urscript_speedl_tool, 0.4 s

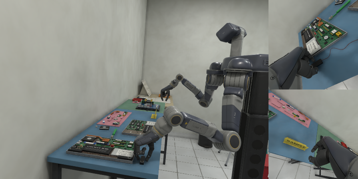R 287 252 1607, 0 100 0, -93 0 37, 6, tips 15 32 124, 15 61 126, 6 44 74, -10 40 66, -22 39 60. L 62 387 767, 0 100 0, 99 0 -16, 11, tips 15 -28 124, 16 -65 125, 6 -43 74, -10 -40 66, -21 -39 59. Base. Camera 404, 1 11 99, 100 -7 0

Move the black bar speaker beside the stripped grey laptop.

speedl(in_tool([0.000, 0.000, 0.000, 0.00, 0.00, 0.00]), a=5) # right
rq_move(239) # right
set_thumb([0.000, 0.000, 0.000]) # right
set_index([0.000, 0.000, 0.000]) # right
set_middle([0.000, 0.000, 0.000]) # right
set_ring([0.000, 0.000, 0.000]) # right
set_little([0.000, 0.000, 0.000]) # right
speedl(in_tool([0.000, 0.000, 0.005, 0.00, 0.00, 0.00]), a=5) # left
rq_move(235) # left
set_thumb([0.001, -0.014, -0.001]) # left
set_index([0.002, 0.011, -0.001]) # left
set_middle([0.000, 0.000, 0.000]) # left
set_ring([0.000, 0.000, -0.004]) # left
set_little([0.000, 0.000, -0.005]) # left
set_base([0.000, 0.000, 0.000])
